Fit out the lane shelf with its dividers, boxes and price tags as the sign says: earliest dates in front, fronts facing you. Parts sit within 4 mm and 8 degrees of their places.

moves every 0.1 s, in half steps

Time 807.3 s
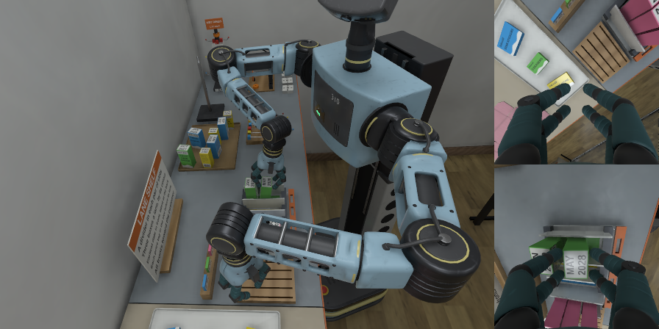C544 R495683416482598501598518494037t519473630i519526630m481527631r481473631e467605478 L481659320500600500575499567017t519516631i519484631m481483631r481516631e555605302

R479442519497512497500r500498500
R453446536495530496500t500498500
R426464555493546496500t500499501i500501501
R401484573491560495500
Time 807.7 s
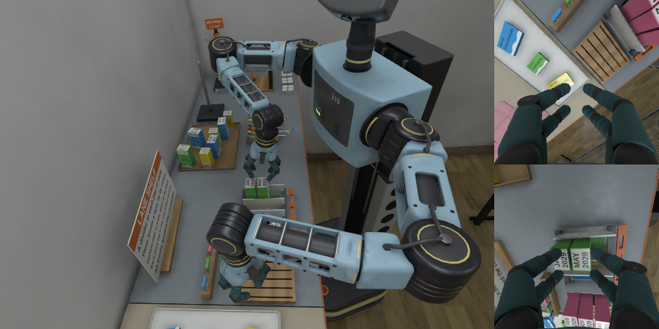C544 R489675420484599500597516481041t519471631i519528631m481528631r481472631e468601488 L481659320500600501575499567017t519516631i519484631m481483631r481516631e555605302

R384498583490568494500
R378506587490574494500
R375510591490576494500
R375512591492576493500e538514588
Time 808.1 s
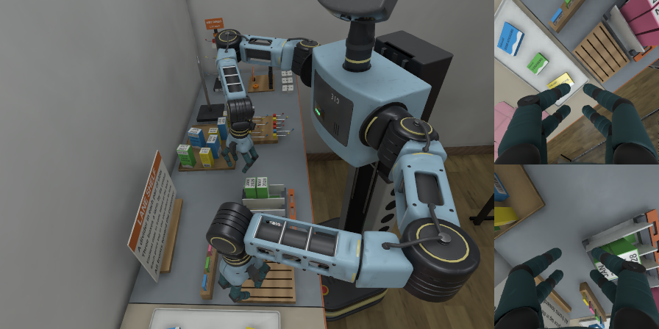C544 R472675432487599500586511450041t519471631i519529631m481528631r481471631e473604508 L481659320500600500575499567017t519516631i519484631m481483631r481516631e555605302

R374512592492576493500e537510574
R375512591494576495500
R375512591494576495500
R375510591495576493500
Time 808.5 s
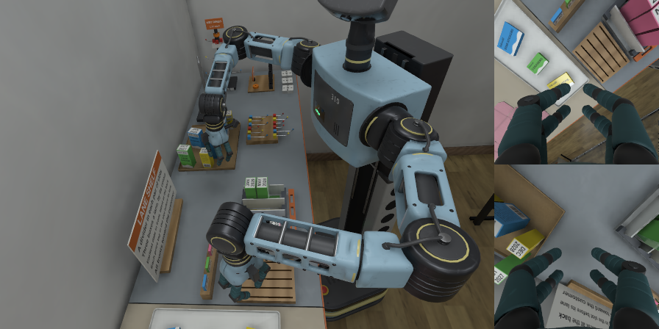C544 R450677447492600500554504416041t519471631i519529631m481528631r481471631e478606518 L481659320500600500575499567017t519516631i519484631m481483631r481516631e555605302

R375510591495578493500
R375510591497578495500
R375512591498578496500
R378512587500574494500
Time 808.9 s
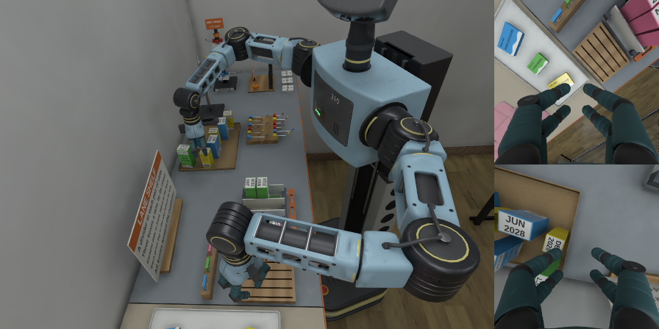C544 R430679462497600500515500401041t519471631i519529631m481528631r481471631e479608520 L481659320500600500575500567017t519516631i519484631m481483631r481516631e555605302

R386510581500570494500
R407508565500558497500
R433504548501542498500
R461502527500526500500
